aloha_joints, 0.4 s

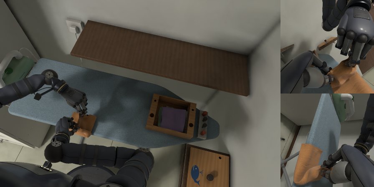R joints 31 14 -93 119 -18 -92 20, 334 46 965, 52 -36 -77, 50 87 -7, 0, tips 16 38 125, 23 51 126, 8 51 127, -10 43 56, -22 42 51. L joints 37 32 -58 80 116 -71 -81, 409 40 964, -29 -42 -86, 18 86 -48, 0, tips 16 -40 126, 27 -50 126, 8 -50 126, -10 -43 56, -22 -42 51. Torso joints 868. Base. Camera 120 -253 1833, 47 5 -88, 22 -97 7
[0.637, 0.557, -1.007, 1.397, 2.019, -1.237, -1.413, 0.00, 0.016, -0.040, 0.126, 0.027, -0.050, 0.126, 0.008, -0.050, 0.126, -0.010, -0.043, 0.056, -0.022, -0.042, 0.051, 0.541, 0.238, -1.630, 2.069, -0.306, -1.601, 0.342, 0.00, 0.016, 0.038, 0.125, 0.023, 0.051, 0.126, 0.008, 0.051, 0.127, -0.010, 0.043, 0.056, -0.022, 0.042, 0.051, 0.868, 0.000, 0.000, 0.000]

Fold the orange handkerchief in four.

[0.554, 0.543, -0.937, 1.219, 2.195, -1.327, -1.649, 0.00, 0.018, -0.068, 0.114, 0.020, -0.037, 0.120, 0.004, -0.038, 0.119, -0.010, -0.043, 0.055, -0.021, -0.041, 0.052, 0.557, 0.041, -1.571, 1.842, -0.092, -1.759, 0.201, 0.00, 0.018, 0.064, 0.114, 0.020, 0.038, 0.120, 0.005, 0.037, 0.119, -0.010, 0.043, 0.056, -0.021, 0.042, 0.051, 0.869, 0.000, 0.000, 0.000]
